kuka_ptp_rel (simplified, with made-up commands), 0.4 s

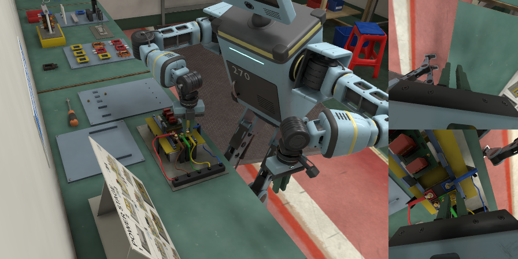R joints 109 22 -95 114 83 -86 -148, 395 -44 98, 0 0 -100, -87 49 0, 14. L joints 124 79 -102 120 -90 87 -65, 400 393 144, 1 0 -100, 96 -28 1, 15. Torso joints 432. Base. Camera 1088 751 911, -53 -59 -61, -76 65 3

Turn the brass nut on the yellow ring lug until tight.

R: PTP_REL {A1 0.13, A2 0.01, A3 -0.12, A4 -0.04, A5 0.09, A6 0.06, A7 17.44}
R: GRIP(0.0)
